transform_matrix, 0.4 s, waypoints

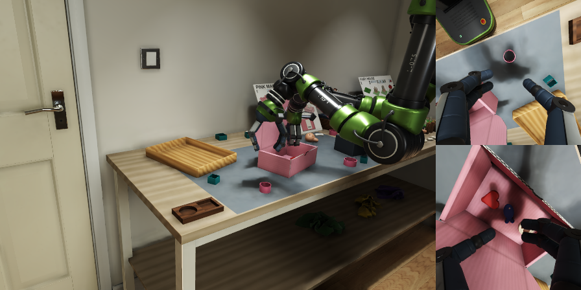R 539 -4 892, 0 0 -100, -77 64 0, 38, tips 0 -28 130, 12 27 131, -12 27 130. L 463 238 953, 0 0 -100, 53 85 0, 50, tips 0 34 145, 12 -34 146, -12 -33 147. Base. Camera -146 997 1277, 71 -63 -32, -66 -75 3
right matrix: -0.642 -0.767 0.002 0.539 -0.767 0.642 -0.001 -0.004 0.000 -0.002 -1.000 0.892; gripper: 0.038; thumb: 0.000 -0.028 0.130; index: 0.012 0.027 0.131; middle: -0.012 0.027 0.130
left matrix: -0.846 0.533 0.001 0.463 0.533 0.846 -0.005 0.238 -0.003 -0.004 -1.000 0.953; gripper: 0.050; thumb: 0.000 0.034 0.145; index: 0.012 -0.034 0.146; middle: -0.012 -0.033 0.147
base: 0.000 0.000 0.000

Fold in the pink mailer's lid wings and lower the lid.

right matrix: -0.421 -0.907 -0.003 0.532 -0.897 0.416 0.148 -0.092 -0.133 0.065 -0.989 0.955; gripper: 0.032; thumb: 0.000 -0.025 0.129; index: 0.012 0.025 0.131; middle: -0.012 0.025 0.130
left matrix: -0.518 0.854 0.043 0.552 0.831 0.515 -0.213 0.181 -0.204 -0.075 -0.976 1.013; gripper: 0.036; thumb: 0.000 0.026 0.145; index: 0.012 -0.027 0.147; middle: -0.012 -0.025 0.147
